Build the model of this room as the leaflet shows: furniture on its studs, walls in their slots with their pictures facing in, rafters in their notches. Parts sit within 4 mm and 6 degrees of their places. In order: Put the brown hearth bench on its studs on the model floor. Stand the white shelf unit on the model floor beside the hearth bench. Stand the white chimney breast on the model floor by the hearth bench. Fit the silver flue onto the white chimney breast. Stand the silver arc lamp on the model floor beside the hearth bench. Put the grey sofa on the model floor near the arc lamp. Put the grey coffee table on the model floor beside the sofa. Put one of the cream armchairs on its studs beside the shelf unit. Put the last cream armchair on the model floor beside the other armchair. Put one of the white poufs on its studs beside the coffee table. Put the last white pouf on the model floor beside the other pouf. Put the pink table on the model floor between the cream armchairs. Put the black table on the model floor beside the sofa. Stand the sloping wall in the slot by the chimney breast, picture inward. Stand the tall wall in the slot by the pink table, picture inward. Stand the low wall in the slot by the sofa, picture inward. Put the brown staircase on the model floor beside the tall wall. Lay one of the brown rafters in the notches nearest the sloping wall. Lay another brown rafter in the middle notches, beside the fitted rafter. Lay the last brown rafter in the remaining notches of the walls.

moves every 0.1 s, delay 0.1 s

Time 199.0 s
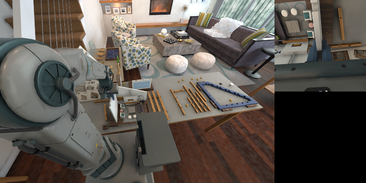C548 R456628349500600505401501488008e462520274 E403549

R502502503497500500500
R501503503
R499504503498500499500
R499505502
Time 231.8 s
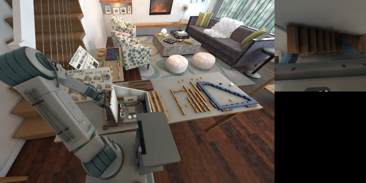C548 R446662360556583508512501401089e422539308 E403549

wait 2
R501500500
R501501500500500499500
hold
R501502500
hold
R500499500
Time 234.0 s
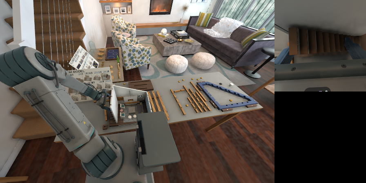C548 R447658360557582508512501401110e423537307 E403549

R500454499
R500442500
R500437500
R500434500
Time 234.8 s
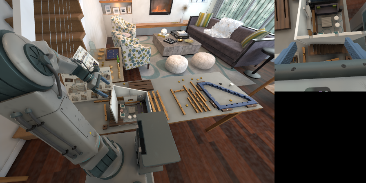C548 R452611359556582508512501401110e449521282 E403549

R554513496
R559528496
R558531496500500499500
R558532495
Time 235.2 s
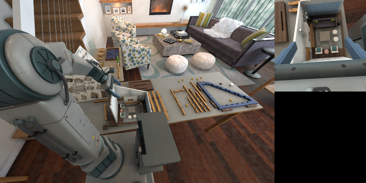C548 R476620358557582508512501401110e454521282 E403549

R557532495
R557531495
R555529495
R544524496
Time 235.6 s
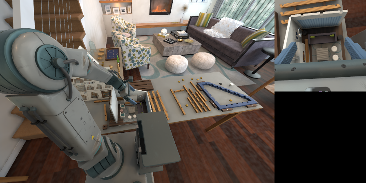C548 R500633356557582508512501401110e453523290 E403549

R531517497
R516509499
R506503500
hold
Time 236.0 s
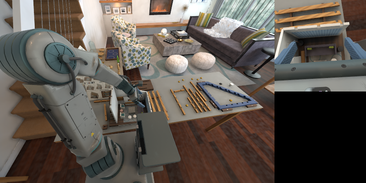C548 R509638355558581508512501401110e453524296 E403549

hold
hold
B497500500
B491500500
B485500500
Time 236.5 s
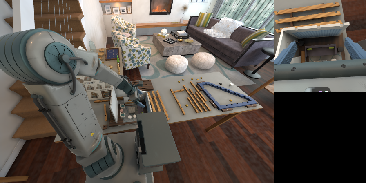C548 R509638355558581508512501401110e454524296 E403549

B478500500
B472500500
B466500500
B461500500
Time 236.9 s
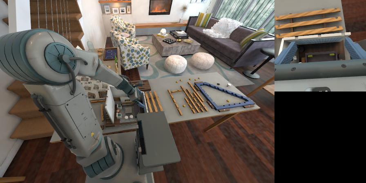C548 R509638355558581508512501401110e455524296 E403549

B456500499
B450500499
B445500499
B441500500
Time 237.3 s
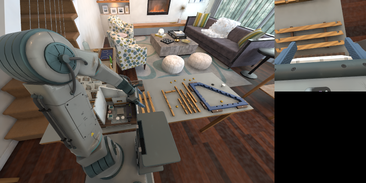C548 R509638355558581508512501401110e456524296 E403549

B438500500
B435500500
B432500500
B429500500
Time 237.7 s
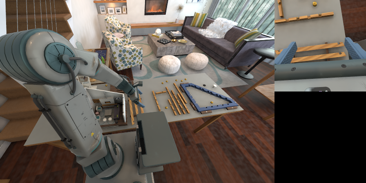C548 R509638355558581508512501401110e457524296 E403549

B427500500
B426500499
B425500499
B425500500
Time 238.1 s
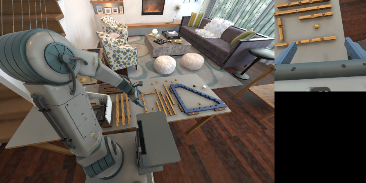C548 R509638355558581508512501401110e457524296 E403549

B425500500
B426500500
B428500500
B430500500
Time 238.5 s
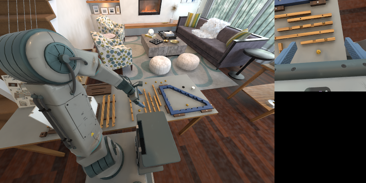C548 R509638355558581508512501401110e456524296 E403549

B432500499
B435500499
B439500500
B443500500
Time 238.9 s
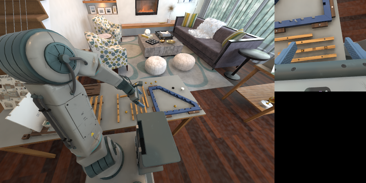C548 R509638355558581508512501401110e456524296 E403549

B448500500
B453500500
B457500500
B462500500
